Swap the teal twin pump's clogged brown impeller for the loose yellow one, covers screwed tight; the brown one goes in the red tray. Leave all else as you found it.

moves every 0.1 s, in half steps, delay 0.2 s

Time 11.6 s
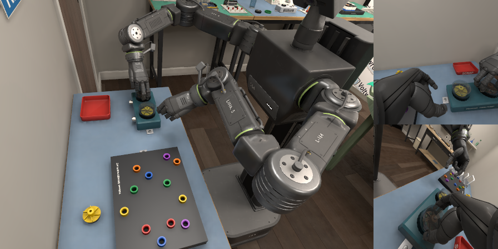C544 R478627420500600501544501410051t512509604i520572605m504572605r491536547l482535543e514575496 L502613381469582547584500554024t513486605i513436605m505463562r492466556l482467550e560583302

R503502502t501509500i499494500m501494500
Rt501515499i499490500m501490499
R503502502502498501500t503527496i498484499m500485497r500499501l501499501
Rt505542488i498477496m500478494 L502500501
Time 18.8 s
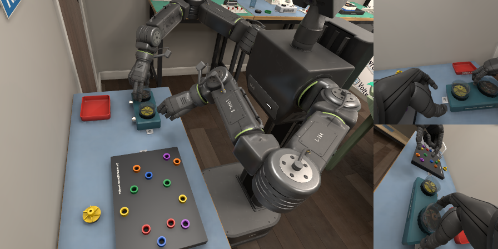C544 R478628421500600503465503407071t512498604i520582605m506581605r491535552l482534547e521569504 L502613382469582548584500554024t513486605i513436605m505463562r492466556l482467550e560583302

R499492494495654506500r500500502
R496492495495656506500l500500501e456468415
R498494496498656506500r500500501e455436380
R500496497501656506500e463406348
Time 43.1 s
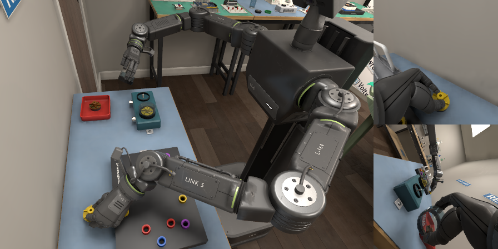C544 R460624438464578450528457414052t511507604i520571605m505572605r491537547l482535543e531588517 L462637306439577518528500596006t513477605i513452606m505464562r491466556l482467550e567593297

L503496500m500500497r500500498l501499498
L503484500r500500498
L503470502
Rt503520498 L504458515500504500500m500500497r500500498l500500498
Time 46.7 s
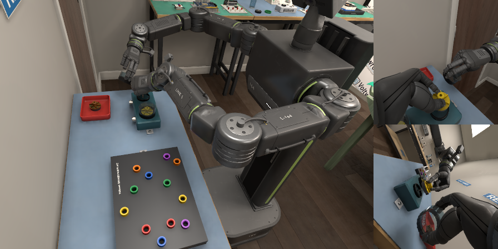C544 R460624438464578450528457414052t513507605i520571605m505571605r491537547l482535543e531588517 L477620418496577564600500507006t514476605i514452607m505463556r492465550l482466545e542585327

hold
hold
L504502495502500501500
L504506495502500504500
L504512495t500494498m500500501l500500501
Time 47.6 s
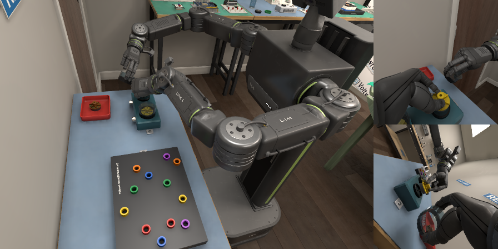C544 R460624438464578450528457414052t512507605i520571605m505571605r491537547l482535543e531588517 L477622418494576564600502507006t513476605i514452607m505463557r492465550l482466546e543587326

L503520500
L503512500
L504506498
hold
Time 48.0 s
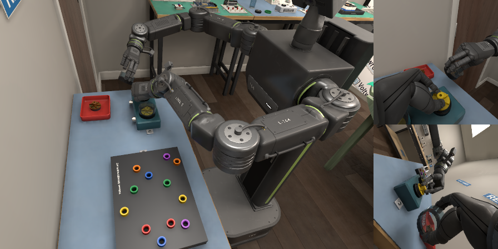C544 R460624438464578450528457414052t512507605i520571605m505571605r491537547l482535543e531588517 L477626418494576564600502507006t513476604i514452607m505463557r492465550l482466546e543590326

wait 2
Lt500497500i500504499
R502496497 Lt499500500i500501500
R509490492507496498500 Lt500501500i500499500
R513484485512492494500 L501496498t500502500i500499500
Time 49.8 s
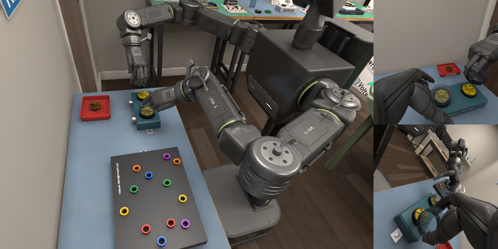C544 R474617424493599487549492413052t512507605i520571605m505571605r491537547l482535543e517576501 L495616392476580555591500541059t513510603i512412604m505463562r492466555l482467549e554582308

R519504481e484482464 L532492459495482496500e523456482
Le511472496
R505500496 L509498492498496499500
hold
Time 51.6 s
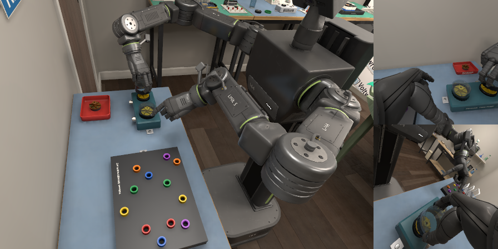C544 R478619420500600500556500417052t512507605i520571605m505571605r491537547l482535543e513573492 L502614381469582548584500554061t513510603i512411604m505463562r492466555l482467550e561572302

R503534500
R503528500
R503522500
hold
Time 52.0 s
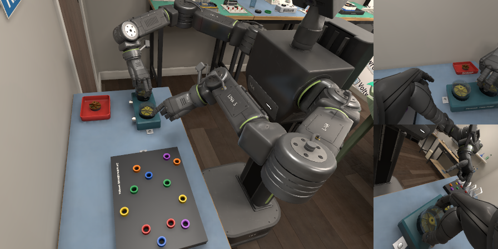C544 R478625420500600500556500417052t512507605i520571605m505571605r491537547l482535543e512576492 L502614381469582548584500554061t513510603i512411604m505463562r492466555l482467550e561572302

hold
hold
hold
hold
R502506501501546498500t502532493i499485499m500485497r500499501e516490529
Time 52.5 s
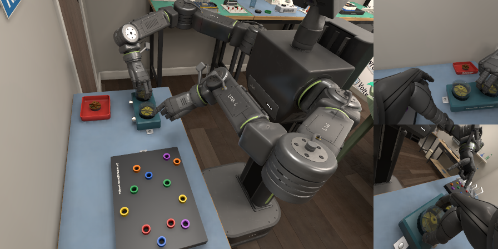C544 R478627420500600500556500417052t512507605i519571605m505571605r491537547l482535543e512577492 L502614381469582548584500554061t513510603i512411604m505463562r492466555l482467550e561572302

R502506501501592498500t504546484i499477496m500478494
R503506502500632500500i498476496m500477494
R503506502500648500500r500501499e551462572
R503506502499648502500t505540488i497478497m500479495
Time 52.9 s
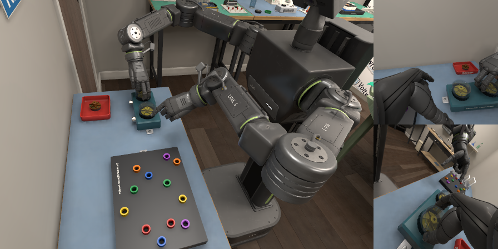C544 R478627420500600501533501406050t512508605i521571605m505572605r491536548l482535543e514575495 L502614381469582548584500554061t513510603i512411604m505463562r492466555l482467550e561572302

R504506501497642500500t504533492i498482498m500483497
R504506501497640500500t503524496i498486499m500487498l500500499e513482512
R504506501496646502500t502516498i499490500m500491499
R502504501496652502500t502511499i499492500m500493500
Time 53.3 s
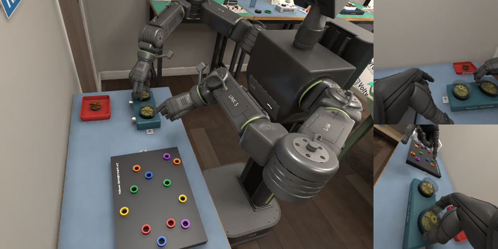C544 R478627420500600502457502410051t512509605i520572605m505572605r491537547l482535543e521569504 L502614381469582548584500554061t513510603i512411604m505463562r492466555l482467550e561572302

R500504500496656505500t502507500i499493500m500493500e459480430
R501504498498658503500t502511499i498490500m500490499l501500501e453448396
R501504498500658503500t502522497i498485499m500485498r500499501l501499502e456412358
R503504500502658504500t503538490i498478497m500479496e470390331
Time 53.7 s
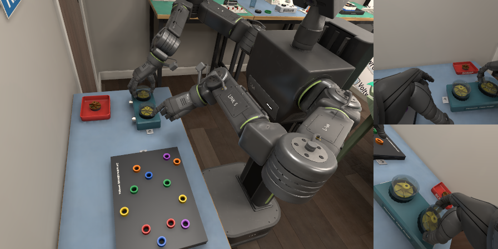C544 R478627420502600500406502467053t513508605i520573605m505573605r492537547l481535542e519567501 L502614381469582548584500554061t513510603i512411604m505463562r492466555l482467550e561572302

R502502501503658502500t505545484i498474496m499475494e489384313
R502502504505658504500t505545484l500500499e506396306
R502502504504656501500t505543485i497475496m499476494r500501499e520418311
R502502504503626502500t504539488i498478497m500480495l500501499e523448351
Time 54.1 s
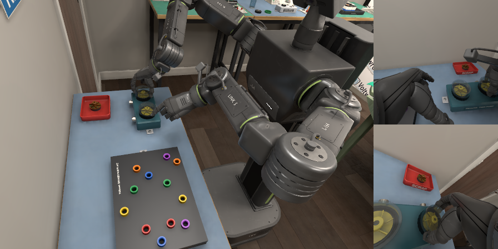C544 R478627419501600499412502547050t513509605i520572605m505572605r492536548l482534544e514553479 L502614381469582548584500554061t513510603i512411604m505463562r492466555l482467550e561572302

R500500503500580503500t501531493i498483498m501484497
R500500503500540503500t500522496i499487499m501488498
Rt499516498i498490500m501491499
Rt500512499i499493500m500494500
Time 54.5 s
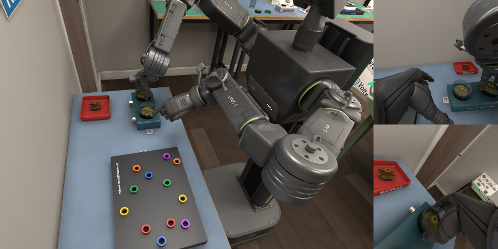C544 R478627419500600500456500590051t513508605i520572605m505572605r492536547l482535543e517542456 L502614381469582548584500554061t513510603i512411604m505463562r492466555l482467550e561572302

Rt501510500i499495500m500495500
Rt501515499i499493500m500493499
Rt501516499i499492500r500500501l500500501
R503502502t500506500i500497500m500497500r500499500
Rt500499500i500501500m500501500r500500499l500500499
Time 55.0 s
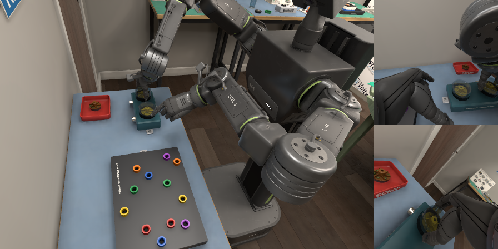C544 R478627420500600500460500591052t512506604i520571606m506572605r492536547l481535543e517541454 L502614381469582548584500554061t513510603i512411604m505463562r492466555l482467550e561572302

R503500502t500499500m500502500r500500499l500500499
R502498501500494500500t500498500i500502500m500502500
R502496501500458500500t500498500i500503500m500502500e511480508
R500496500500414500500t500494500i500505500m500505500r500500501l500500501
R503498502501376498500t500494500i499506500m500506500r500499503l501498502e512480581
R504498501501356498500t500496500l501499503e496520636
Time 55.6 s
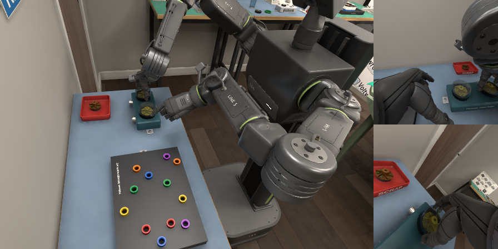C544 R478627420500600500451500587059t513503604i521575606m506574605r492536547l481535542e518541454 L502614381469582548584500554061t513510603i512411604m505463562r492466555l482467550e561572302

R506500499498348499500r500498505l501498505e487566679
R503500500498344499500r500499504e489608701
R502498501497344500500l500500502e503634698
R500496503498346503500t500501500r500500502l500500501e516642673
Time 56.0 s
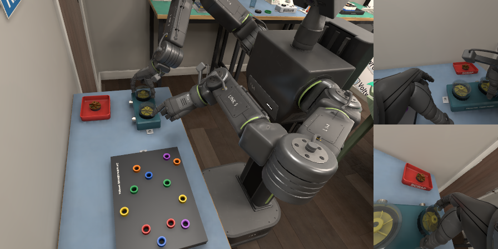C544 R478627419502600501405501530069t513498604i520580606m506580605r492534551l482533547e518541471 L502614381469582548584500554061t513510603i512411604m505463562r492466555l482467550e561572302

R500496507498348503500l500500501
R498496509498350503500r500500502
R498496506496354502500l500500501
R496496502493360502500l500500501
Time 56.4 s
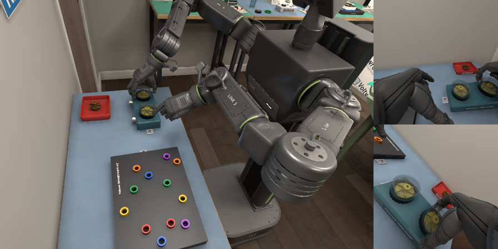C544 R479628419502600502413503450068t513499604i520580606m506580605r492534554l482533549e519560498 L502614381469582548584500554061t513510603i512411604m505463562r492466555l482467550e561572302

R494494498493362502500
R496494499493356500500e469550472
R500494497494350498500
R502494497494344498500
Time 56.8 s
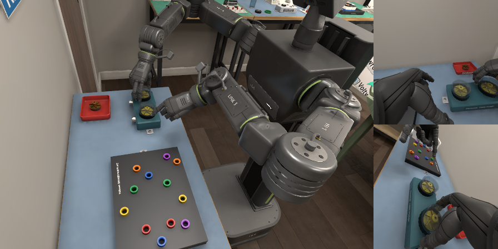C544 R478628420500600503471503404068t513499604i520580606m506580605r492534555l482533550e521568504 L502614381469582548584500554061t513510603i512411604m505463562r492466555l482467550e561572302

R504494495493368500500e449528418
R504496495494412498500
R504496495496454499500
R504498498
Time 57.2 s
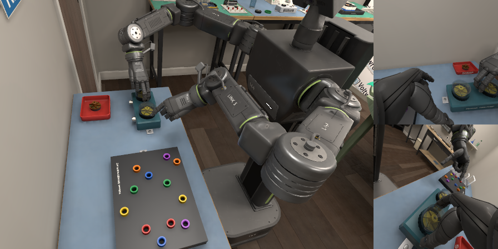C544 R478627420500600501545501411068t513499604i520580606m506580605r492534555l482533550e514574495 L502614381469582548584500554061t513510603i512411604m505463562r492466555l482467550e561572302

hold
hold
hold
hold
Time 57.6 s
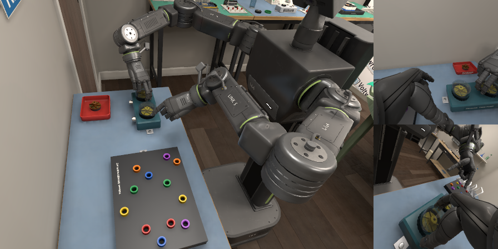C544 R478627420500600500557500418068t513499604i520580606m506580605r492534555l482533550e512575491 L502614381469582548584500554061t513510603i512411604m505463562r492466555l482467550e561572302

Rt500506500i500496500m500494500
Rt500511500i500490500m500489500
Ri500489500m500490500
R503498500500508500500t500511500i500496500m500495500
R502500501502546501500t502527496i499490500m499488498r500500498l501500498
R502500501502592501500t504543488i499482498m499480495
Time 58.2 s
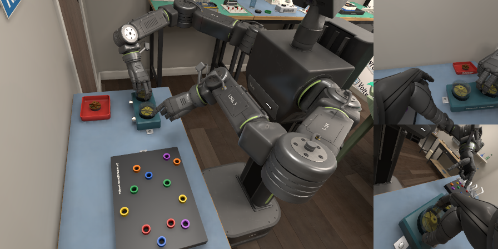C544 R478627420500600500557500418054t513506605i520573606m506573605r492534555l482533550e512575491 L502614381469582548584500554061t513510603i512411604m505463562r492466555l482467550e561572302

R502500501502628501500t504544486i498479497m499478494r500500498e547472574
R502500501499646502500t504545484i498475496m499475493r500500498l500500498
R503500500497646500500t504544484r500500498
R503500500496642502500t502539488i498479497m500478495r500500498l500500498
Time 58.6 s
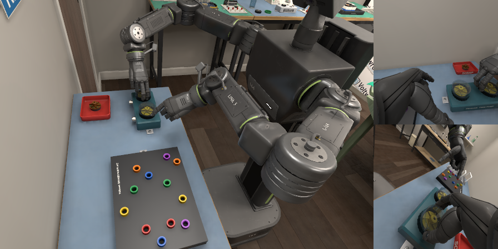C544 R478627420500600502523502403051t513509605i520573606m505573605r492534553l482533548e516573498 L502614381469582548584500554061t513510603i512411604m505463562r492466555l482467550e561572302

R506500499497638500500t500531492i499483498m501483496r500500498l501501498e514470508
R504500498496640502500t499522496i499488499m501487498r500500498
R501498498498646503500t499513498i499492500m501491499r500500498l500501498
R500498500499652504500t501509499i499494500m501492499r500500498
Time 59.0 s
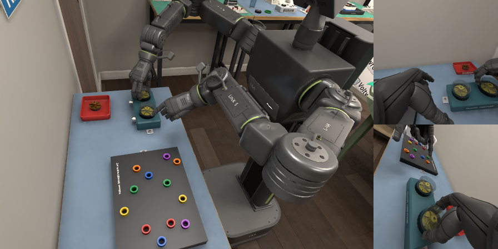C544 R478627420501600502449502414051t513509605i520573605m504572605r492534551l482533545e522566504 L502614381469582548584500554061t513510603i512411604m505463562r492466555l482467550e561572302

R498498499499656504500t502506500i498495500m501494500e453458398
R501498498499656504500t502511499i498493500m500491499r499501499l500501499e458422362
R501498498502656504500t502523497i498488500m500486498l500501500e472394333
R502498501505658504500t504538490i498481498m500479495e490386311
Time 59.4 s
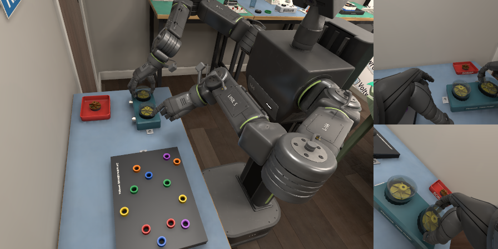C544 R478627420502600500403502475053t512508605i521573605m506573605r492534548l482534544e518563497 L502614381469582548584500554061t513510603i512411604m505463562r492466555l482467550e561572302

R500498503506658502500t505546484i498476496m500475493r500501500e509396303
R500496503506658502500r500501499e523418303
R500496503503630502500t505545484e526446343
R502496501503584502500t505540487i497480497m499480495l500500499
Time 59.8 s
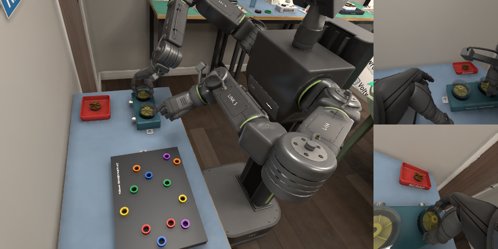C544 R478627420501600499416502554051t512509605i521572605m506572605r491535548l482535543e515547472 L502614381469582548584500554061t513510603i512411604m505463562r492466555l482467550e561572302

Rt504532492i497485498m499484496
Rt503523496i497489499m500488498
Rt502517498i498492500m500491499
Rt502513499i498495500m501493499
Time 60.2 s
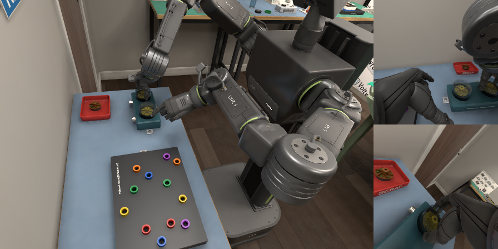C544 R478627419501600500458500591051t512508605i520571605m505572605r491536547l482535543e518540453 L502614381469582548584500554061t513510603i512411604m505463562r492466555l482467550e561572302

Rt501509500i499497500m501495500
hold
R502496501t500504500i500498500m500498500
Rt500501500i500501500m499500500
R502498501t500499500m499501500
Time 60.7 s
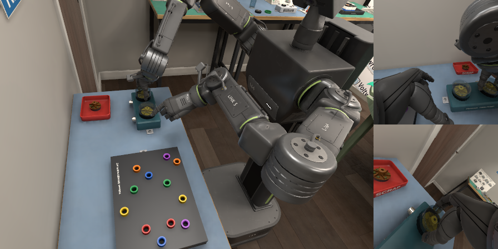C544 R478627420500600500459500591054t513506605i520573605m505572606r491536547l482535543e518540452 L502614381469582548584500554061t513510603i512411604m505463562r492466555l482467550e561572302

R502498501499498502500t500499500i500502500m500502500
R502500501499464502500t500498500i500502500m500503500
R500500503500418500500t500496499i500505500m500505499e512478541
R503500502500378500500t500492500i500508500m500507500r500498502l500499501e507486585
R504500501501356498500t500494500i500505500m500504500r500498505l500498505e495520635
R506500499498348499500t500498500i500501500r500499504l500499503e484564680
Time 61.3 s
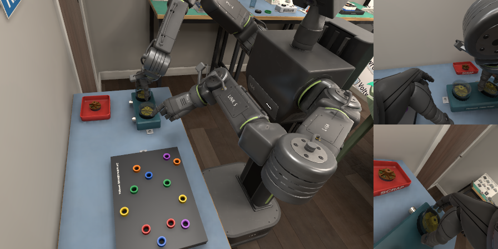C544 R478627420500600500446500584060t513503604i520576606m505576606r491536547l482535543e519539454 L502614381469582548584500554061t513510603i512411604m505463562r492466555l482467550e561572302

R504500498498346499500l500500504e486606701
R502498501497346500500r500500502l501499503e500632699
R502496504498346503500l501499503e518634677
R500496507498350503500r500500502
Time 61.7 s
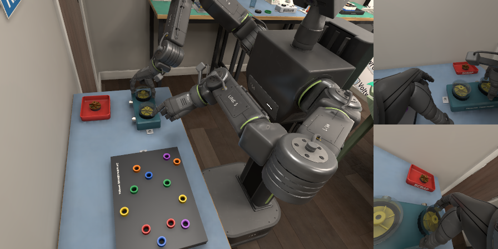C544 R478628419502600501402502522069t513498604i520580606m505580606r491534551l481534546e518544477 L502614381469582548584500554061t513510603i512411604m505463562r492466555l482467550e561572302

R500496507498352503500r500500502l500500501
R499496504496358502500
R496496502496364502500r500500502e505538526
R496496499493366502500r500500501
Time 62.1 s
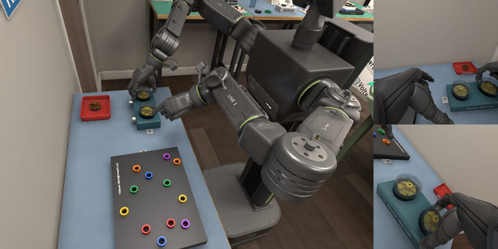C544 R479628420502600502417503444069t513499604i520580606m505580606r492534554l482533549e521561501 L502614381469582548584500554061t513510603i512411604m505463562r492466555l482467550e561572302

R496496499494362501500
R500496497493354500500
R502496497494348498500e448546429
R504496495494356498500
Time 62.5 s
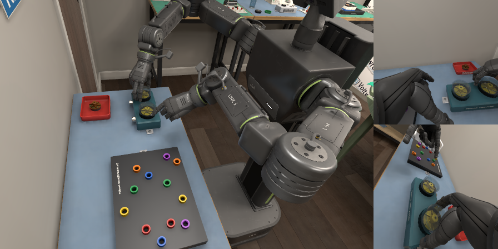C544 R478628420500600503475503403069t513499604i520580606m505580606r492534555l482533550e520568503 L502614381469582548584500554061t513510603i512411604m505463562r492466555l482467550e561572302

R504494495494398498500
R504496495496442499500
R504496498
hold
